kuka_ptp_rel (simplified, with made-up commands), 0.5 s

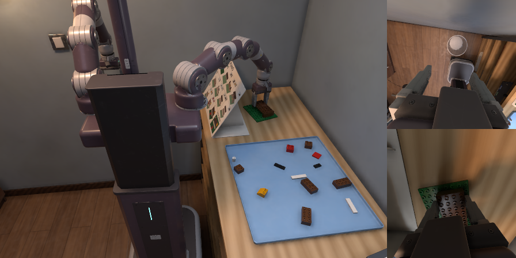R joints 46 76 9 49 1 47 -64, 430 -571 38, 0 1 -100, 31 -95 -1, 63. L joints 5 32 19 92 0 37 -5, 476 228 196, 0 0 -100, 0 -100 0, 94. Torso joints 803. Base. Camera -867 -187 886, 79 0 -62, -3 -100 -4

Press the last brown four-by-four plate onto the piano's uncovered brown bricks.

R: PTP_REL {A1 0.03, A2 -3.98, A3 1.47, A4 3.46, A5 -0.07, A6 -1.59, A7 -0.02}
R: GRIP(77.8)
L: PTP_REL {A1 0.25, A2 -0.42, A3 0.20, A4 0.52, A5 0.15, A6 -0.42, A7 -0.37}
